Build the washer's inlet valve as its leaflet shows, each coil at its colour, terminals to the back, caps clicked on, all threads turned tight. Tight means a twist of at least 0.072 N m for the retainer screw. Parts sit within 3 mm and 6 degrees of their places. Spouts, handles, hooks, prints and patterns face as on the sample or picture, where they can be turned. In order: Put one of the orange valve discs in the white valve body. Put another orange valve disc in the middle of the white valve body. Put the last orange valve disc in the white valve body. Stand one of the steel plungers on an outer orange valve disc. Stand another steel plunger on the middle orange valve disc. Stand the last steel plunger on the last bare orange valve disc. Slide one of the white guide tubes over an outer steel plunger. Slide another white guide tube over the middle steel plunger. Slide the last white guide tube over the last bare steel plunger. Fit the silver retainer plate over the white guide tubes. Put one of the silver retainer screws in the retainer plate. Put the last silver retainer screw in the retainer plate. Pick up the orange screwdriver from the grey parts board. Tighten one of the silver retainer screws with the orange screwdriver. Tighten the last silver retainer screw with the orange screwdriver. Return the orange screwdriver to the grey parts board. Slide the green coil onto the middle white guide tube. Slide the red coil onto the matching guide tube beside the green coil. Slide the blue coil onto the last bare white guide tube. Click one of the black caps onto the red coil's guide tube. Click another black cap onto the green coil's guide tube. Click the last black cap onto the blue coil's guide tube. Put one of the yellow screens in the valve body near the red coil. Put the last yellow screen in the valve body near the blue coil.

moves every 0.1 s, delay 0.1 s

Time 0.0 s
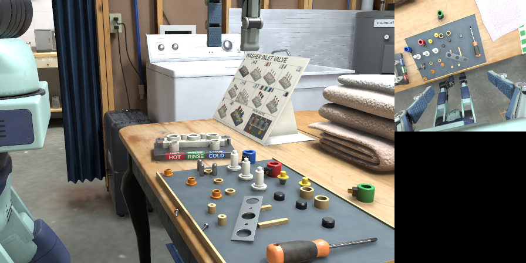C514 R514507411500600500530500405138e433402421

hold
R499496502
R498490505
R504487513
R513488524500500500460
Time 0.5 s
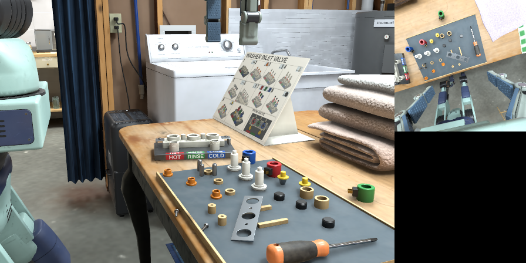C514 R514504414500600500530500405138e432402421

R522492530500500500460
R529495529500500500460
R524497530500500500460
R512498533500500500460
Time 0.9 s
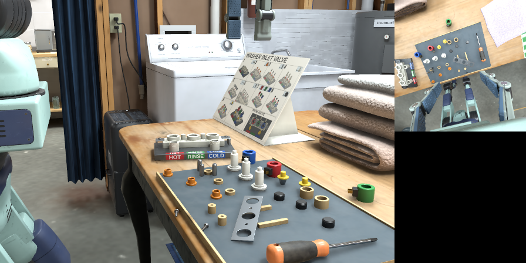C514 R524501427499600500530500405094e440404423

R501498541500500500460
R496498549501500499460
R492499551501500499466
R487501550
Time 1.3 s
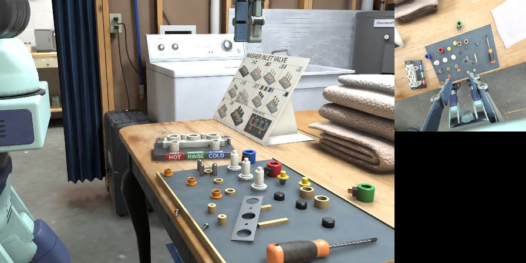C514 R522500450500600500530500405031e440404427

R481504542
R474508533
R465513525
R459519521
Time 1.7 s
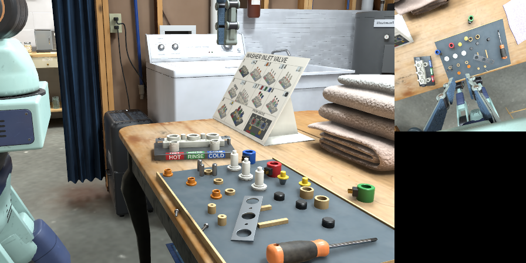C514 R511504462500600500530500405031e435403429

R458526520
R461532518
R467537515
R471542513
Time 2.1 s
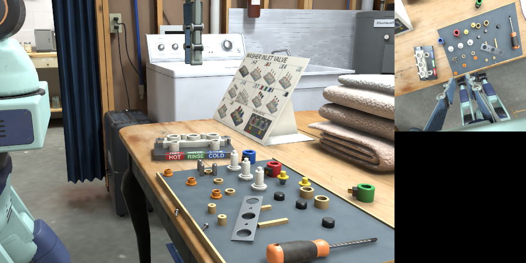C514 R494517470500600500530500405031e429402430

R475545512
R480547510
R485548507
R488551506
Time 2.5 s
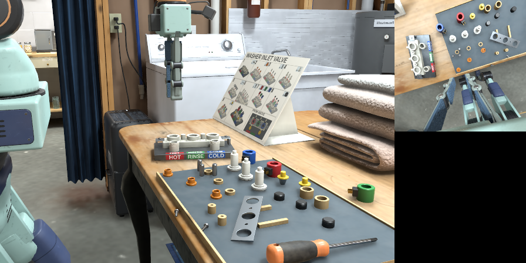C514 R485538474500600500530500405031e438404435

R491553504
R493553503
R496550502
R498543502
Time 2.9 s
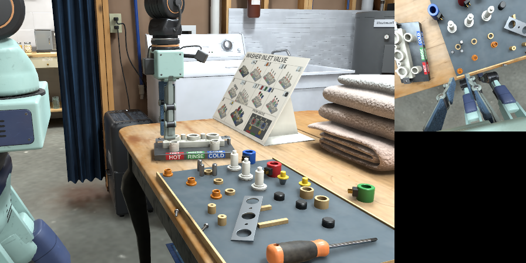C514 R482561475500600500530500405031e453413446

R499533501
R500519500500499500500
R501509499
R501505499
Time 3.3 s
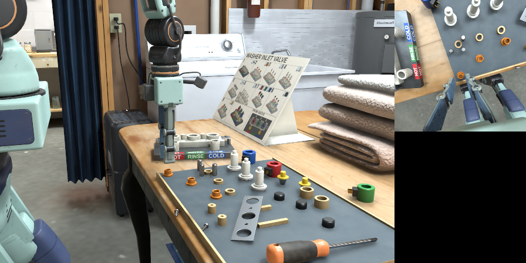C514 R481571475499600500531500405031e460419452

R500502500
hold
hold
hold
hold
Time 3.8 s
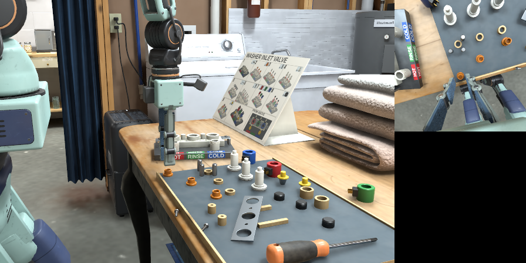C514 R481572475499600500531500405031e460419453

R500503500
R500507500
R500511500
R500512500
R500510500
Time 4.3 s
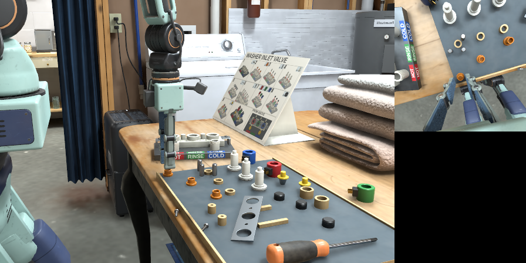C514 R481575475499600500531500405031e463422455

R500506500
hold
hold
R500500500500500500483
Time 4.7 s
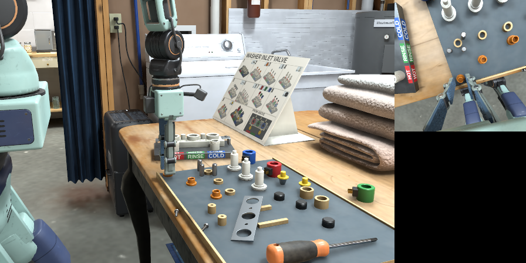C514 R481578475499600500531500405030e464423456

hold
hold
hold
R500499500
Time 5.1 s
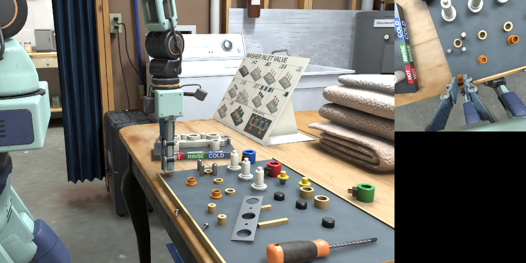C514 R481578475499600500531500405016e464423456

R500492500
R499482501500500500496
R500468505
R500458511500501500500
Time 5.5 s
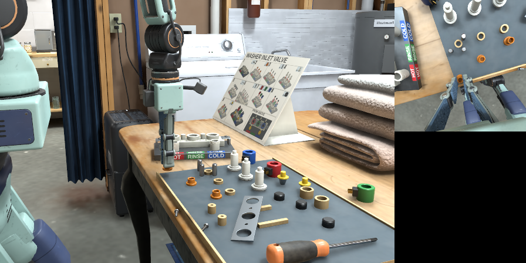C514 R481570476500600500531500405016e459418452

R500459522
R501465532
R501476542
R501484550
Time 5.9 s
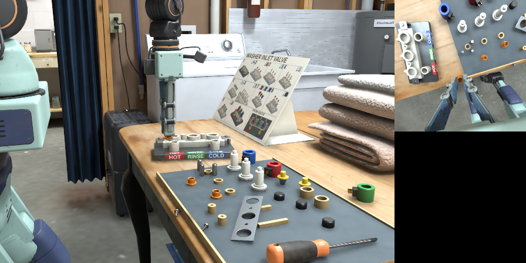C514 R481555489500600500530500405016e450412450

R501492555500501500500
R501498556
R501504554
R501508552
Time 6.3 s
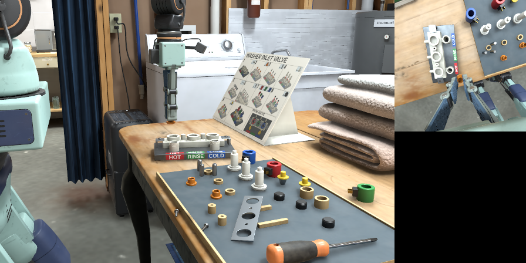C514 R481553513499600499529499404016e451418462

R501515544
R501520534
R501519519
R500514506
